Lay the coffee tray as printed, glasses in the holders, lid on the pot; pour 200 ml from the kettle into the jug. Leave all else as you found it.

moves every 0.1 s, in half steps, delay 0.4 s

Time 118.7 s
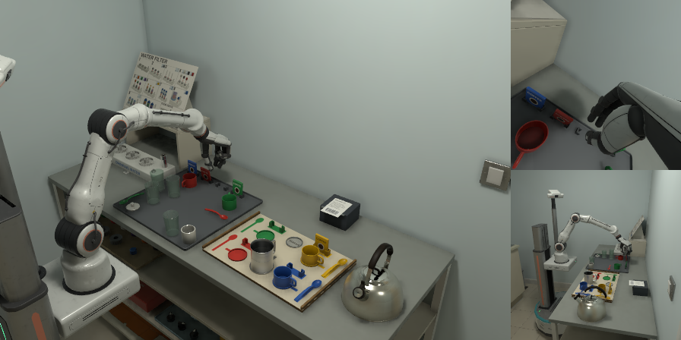C529 R449747721500600500566500575018t522547677i534586679m509586678r486557594l470556585e381655607

R452510549
R473510526
R491506509
hold
hold
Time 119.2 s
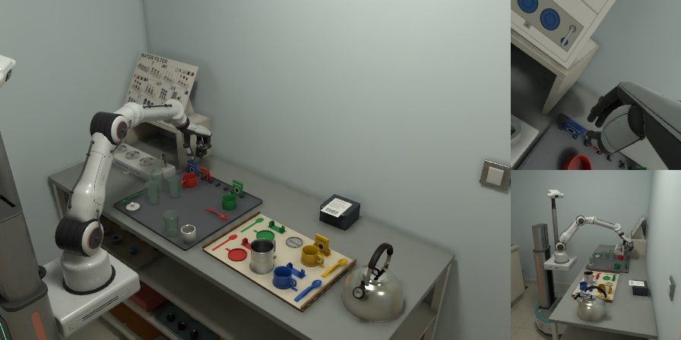C529 R427749745500600499565500576018t522547677i534586679m509586678r486557594l470556585e377663621

hold
hold
hold
R503496495
hold
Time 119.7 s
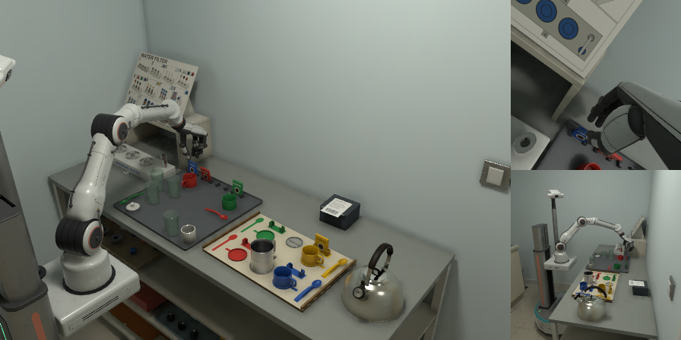C529 R425750747500600500565500576018t522547677i534586679m509586678r486557594l470556585e376664622

R503498495
hold
hold
R497512496500502500500t500499500m500501500
R497528496500504500500t500498500i499502499m500502500
R497540496
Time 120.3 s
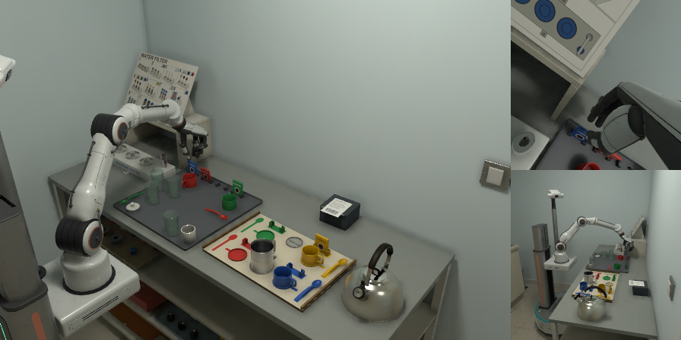C529 R426750746500600500565500576018t522547677i534586679m509586678r486557594l470556585e376664621

R500538496500502500500i500502500
R500530496t500499500
R499522497
R499510497
hold
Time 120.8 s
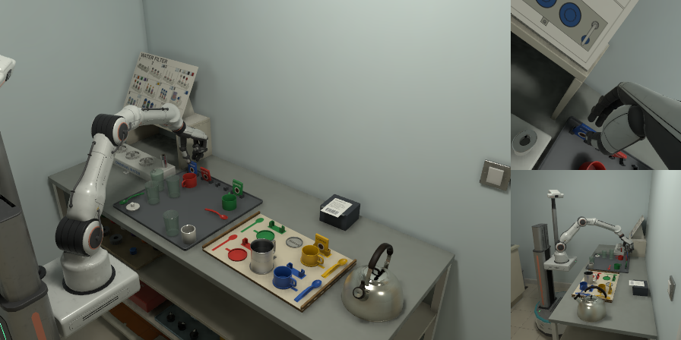C529 R425757746500600500566500575021t522545677i533588678m509588678r486557594l470556585e377665623

hold
R501498498t500503500i500497500m500497500
Rt500505500i500494500m500495500
Rt500505500
Rt500505500i500494500m500495500
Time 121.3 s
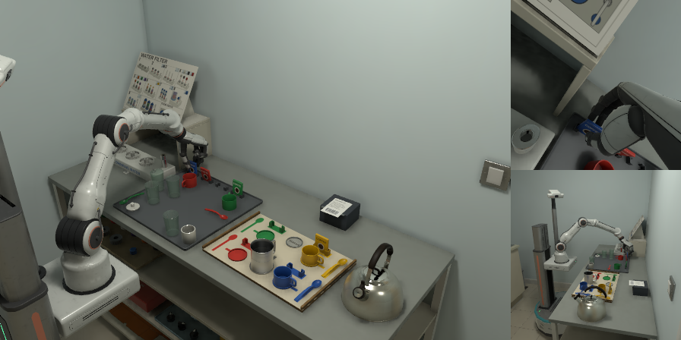C529 R425761746500600500566500575022t521545677i534588678m509588678r486557594l470556585e377666624

Rt500504500i500494500m500495500
Rt500504500i500494500m500495500
Rt500504500i500494500m500495500
Rt500501500i499498500m500499500
Rt500505498i499497498m500499499r500500499l500500499
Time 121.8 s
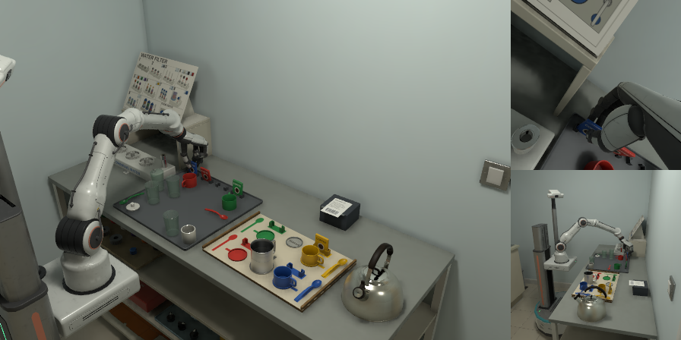C529 R425762746500600500566500575007t522552677i534580678m509581678r486557594l470556585e377666624

Rt501509497i499496498m500498498r500500496l500500496
R500496496t501512496i499495498m500496498l501501496
R500482496t501510497m500496498r500500496l501501496
R501464498t501510497i498494498m500495498r500500496l501501496
R502434496r500500496
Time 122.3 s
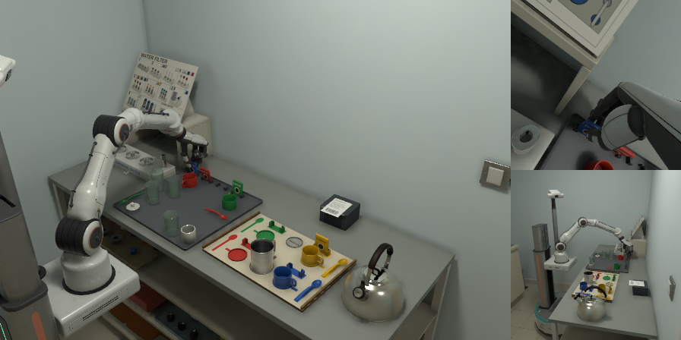C529 R425762746500600500566500575004t521553677i534577678m509579678r486557592l470556583e377666624

R505412491r500501496l500501497
R516410470r500501496l500501497
R530424448
R548450421r499501496l500501497
R563470400
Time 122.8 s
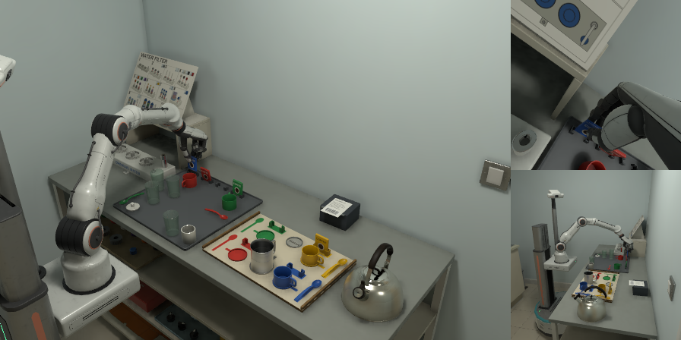C529 R426749745500600500566500575003t522553676i533577678m509578678r486557586l470557577e376663621

R568488391
R568492387r500502498l500501499
R568494387500502500500
R567494388
R569496389
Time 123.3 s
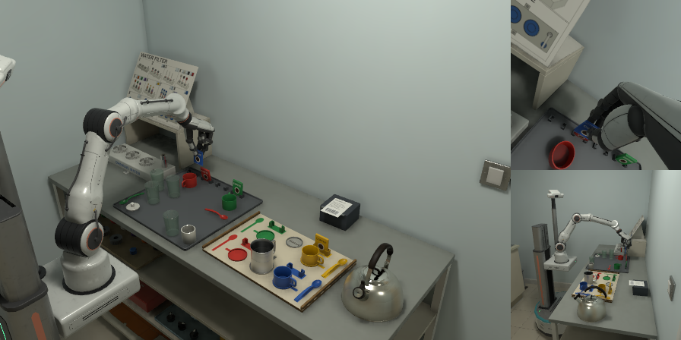C529 R439737724500600500566500575003t522553676i533577678m509578678r486558581l469559573e377652604

R568494391
R566494390
R566494390
R567494388
R566494390
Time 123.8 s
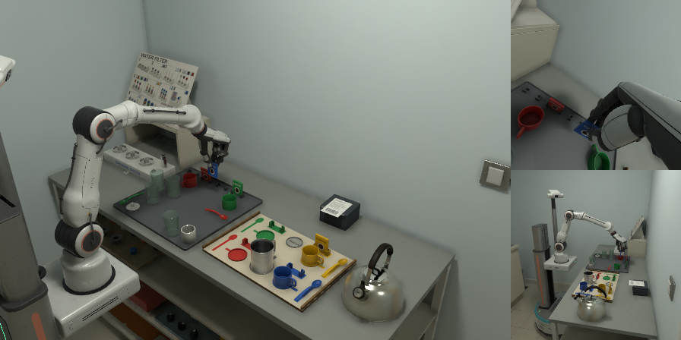C529 R459736691500600501567499574003t522553676i533577678m509578678r486560580l469560573e376645587

R567494388
R566496390
R567496393
R568494391498502499500
R566494390
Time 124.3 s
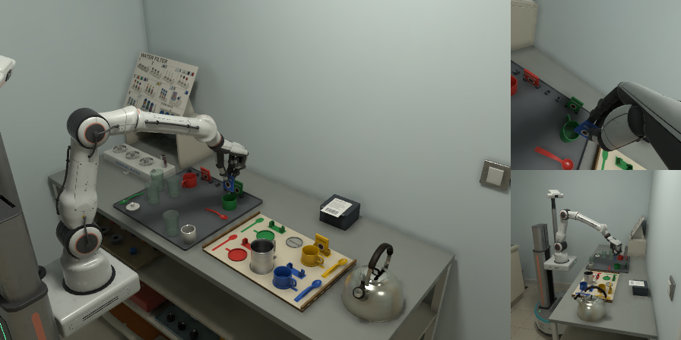C529 R475735663500600501567499574003t522553676i533577678m509578678r486560580l469560573e376643577

R567496388
R566496390
R568494391
R567496393
R566496390
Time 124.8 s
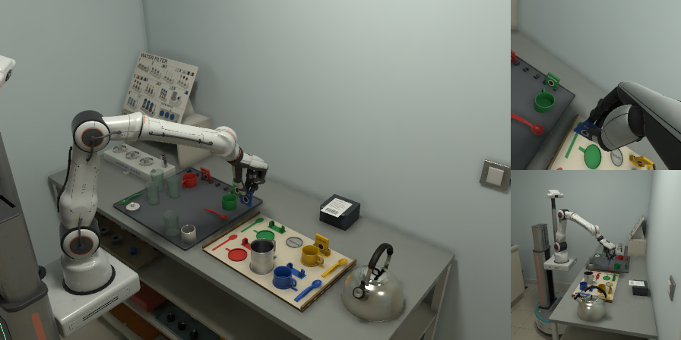C529 R494734633500600501567499574003t522553676i533577678m509578678r486560580l469560573e380643572

R566496390i500495498r499501499
R566494390
R566496390
R565498392
R560516403
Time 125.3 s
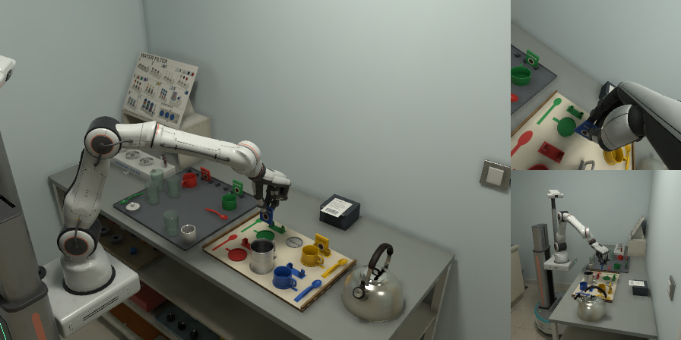C529 R512733603500600501567500574003t522553676i534577678m509578678r486560579l469560573e393647567

R552536414
R535562442
R520574465
R506562488499502497500
R499540497
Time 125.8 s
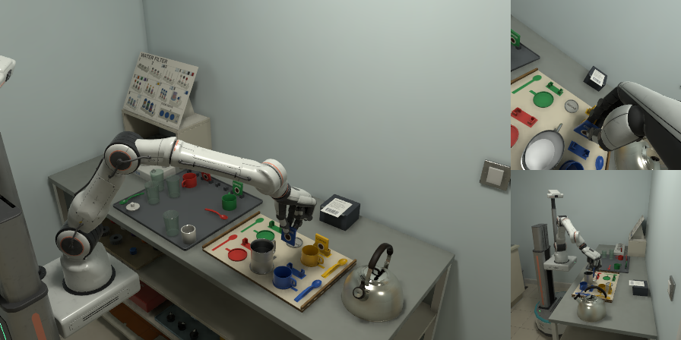C529 R529737575499600501567500574003t522553676i534577678m509578678r485561579l468560572e409656558

R496518503
hold
hold
hold
hold
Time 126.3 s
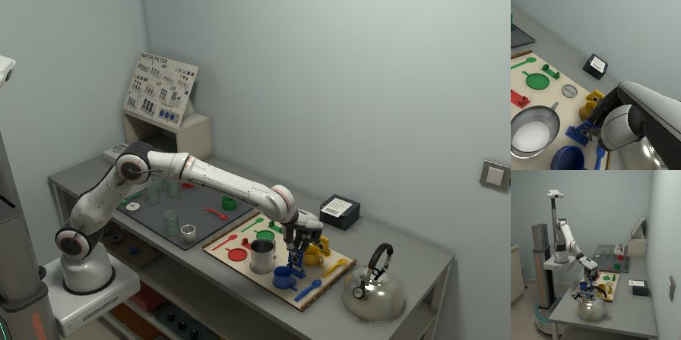C529 R532751570500600500568500573003t522553676i534577678m509578678r485561579l468560572e414660556

hold
R495498502
R494498503i499496499r500501500
hold
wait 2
R498502499502502496500
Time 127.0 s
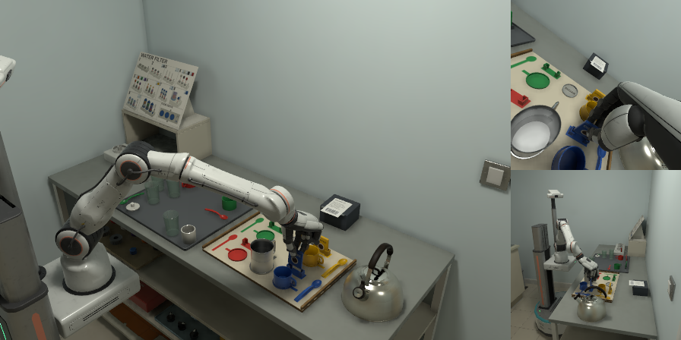C529 R531751570500600500568500573003t522553676i535577678m509578678r485561579l468560572e413660557

R499508497505504496500
R497516496
R496522498501502498500
R497524501
R497520501
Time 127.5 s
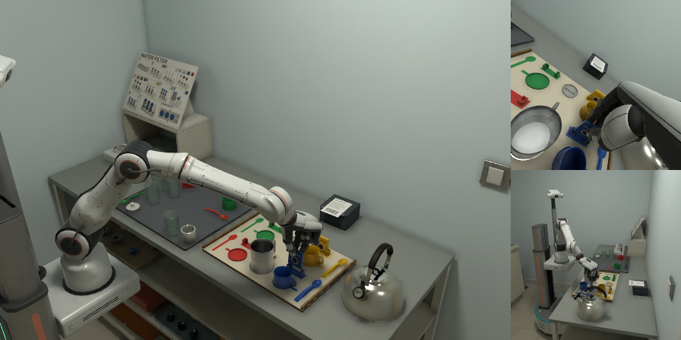C529 R532752570502600502569497572003t522553676i534577678m509578678r485561579l468560572e413660556

R497514501
R497510501
hold
hold
hold
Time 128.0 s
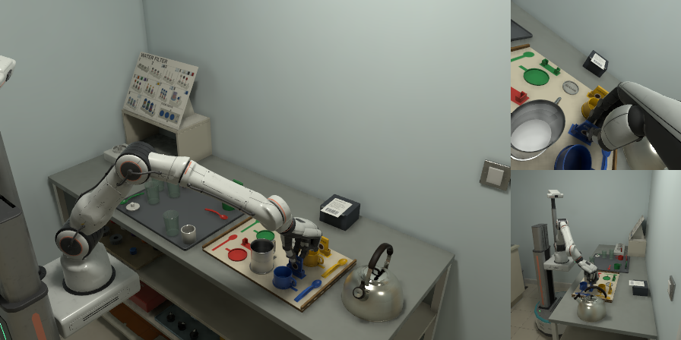C529 R532758570503600502570497572003t522553676i535577678m509578678r485561579l468560572e414660556

Rt501508498i499497499m499496498
Rt500503499i500499499m500499499
Rt500499500i500501500m500501500
Rt500499500i500501500m500502500
Rt500498500i500502500m500502500
Rt500498500i500503500m500502500
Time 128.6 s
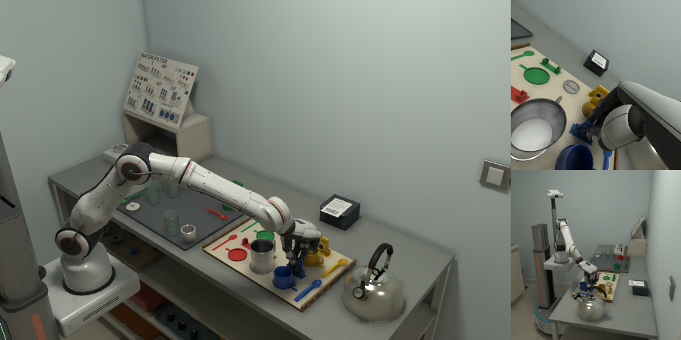C529 R532758570503600502570497572004t522553677i534577678m509578678r485561579l468560572e414661556

Rt500494500i500507500m500506500r500499502l500499502
Rt500493500i499509500m500507500r500500505l500500504
Rt500496500m500506500r500498505l501498505
Rr500497509l502497508
R497494501l502496505
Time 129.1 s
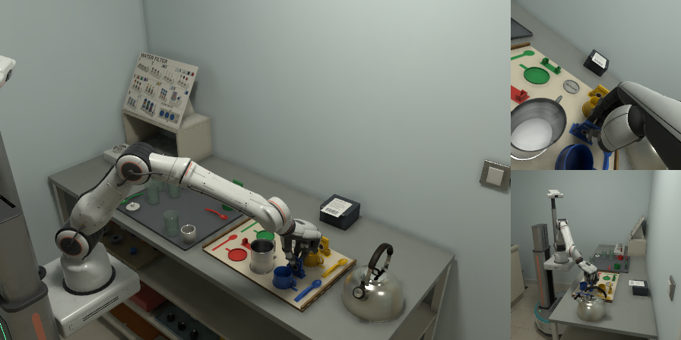C529 R532759570503600502570497572012t522549677i535582678m509582678r485561580l468560573e414661556

R497482501r500501505l501498504
R496466503i500499500r500500503l500500503
R495448506r500500503l500500502
R492436516l501500502
R479440545r500499501l501500501
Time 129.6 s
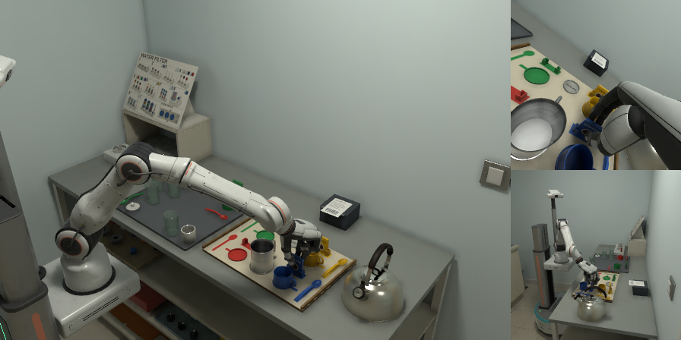C529 R532757570503600502570497572022t522545677i534589678m509588678r486558590l470555582e414660556

R465452576500498500500
R454470600
R450484614499498502500
R448496617499498502500
R447502619499498502500
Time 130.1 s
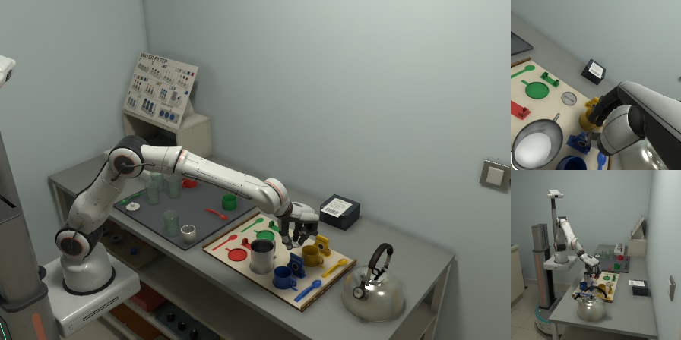C529 R528743580503600502569496572022t522545677i534588678m509588678r486557594l470555585e407655560

R447504619
R448504617500498500500
R447504614
R446504616502498501500
R448504617502496501500
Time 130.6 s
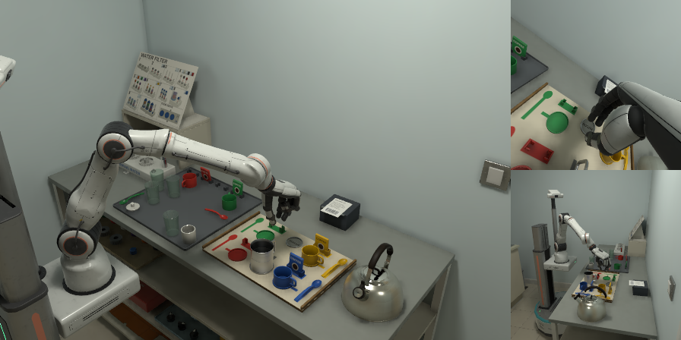C529 R515742612502600501569498573022t522545677i534588678m509588678r486557594l470556585e396649570

R448504617
R448506617502498501500
R448504617502498501500
R449504615500498500500
R448504617500498500500
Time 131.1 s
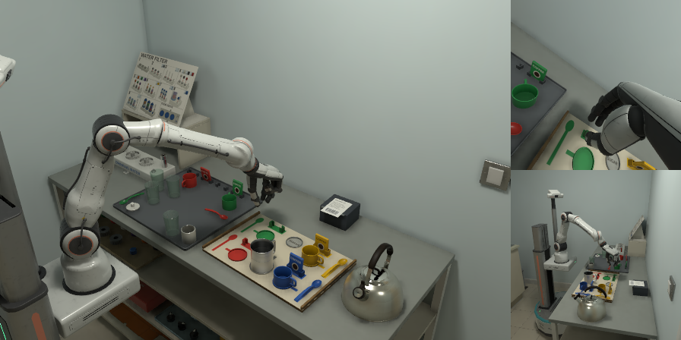C529 R500744648501600500567499574022t522545677i534588678m509588678r486557594l470556585e391648578

R450506614502498501500
R450508614502498501500
R453510604
R458512593
R471512564503498499500
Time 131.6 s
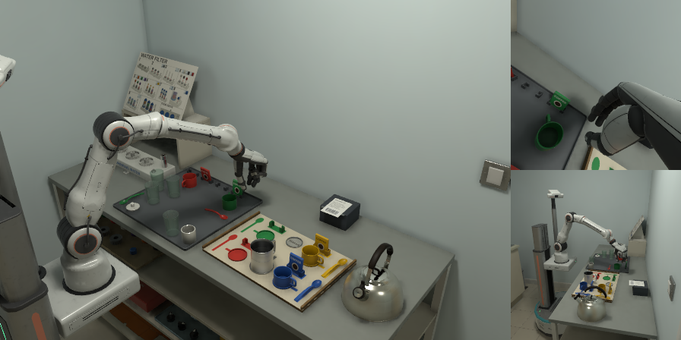C529 R488746677500600500566500575022t522545677i534588678m509588678r486557594l470556585e391650589

R483512536
R494508512
hold
hold
hold
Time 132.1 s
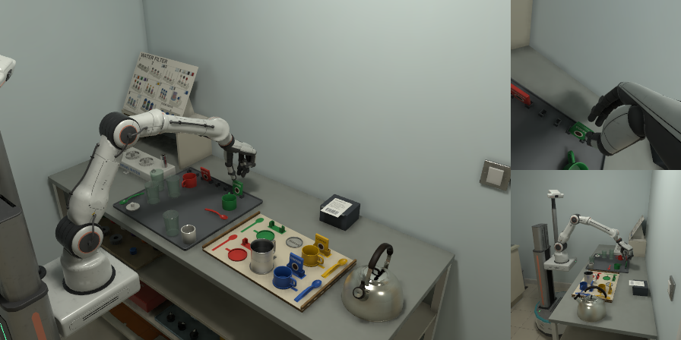C529 R479750699500600499565500576022t522545677i534588678m509588678r486557594l470556585e392655599

hold
hold
hold
R503498495
hold
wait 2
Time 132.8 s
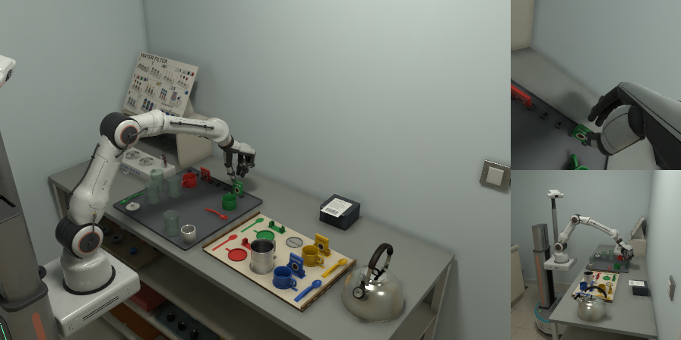C529 R478750699500600500565500576022t522545677i534588678m509588678r486557594l470556585e392655600

R499512502500502500500
R501528503500504500500
R501540503500504500500
R500540500
R498532499500502500500
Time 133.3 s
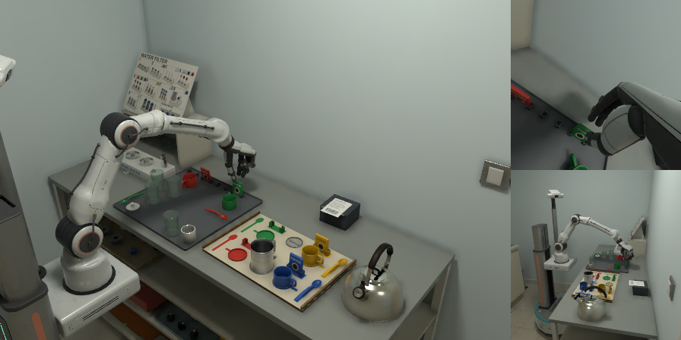C529 R479750699500600500565500576022t522545677i534588678m509588678r486557594l470556585e392655600

R499524497
hold
R499502497
hold
hold
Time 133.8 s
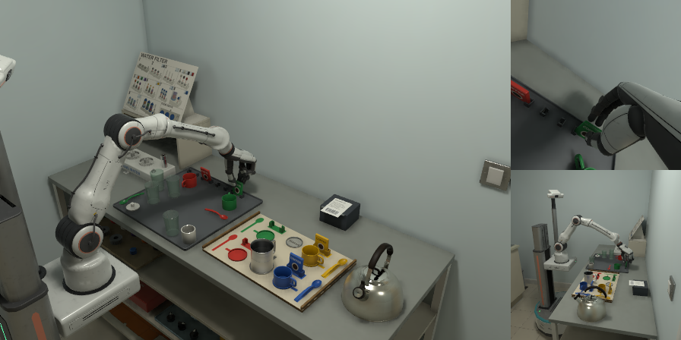C529 R479760700500600500567500574022t522545677i534588678m509588678r486557594l470556585e394658602

Rt500503500i500496500m500498500
Rt500505500i500494500m500495500
Rt500505500i500494500
Rt499505500i500494500m500495500
Rt499505500i500494500m500495500
Rt500505500i500494500m500495500
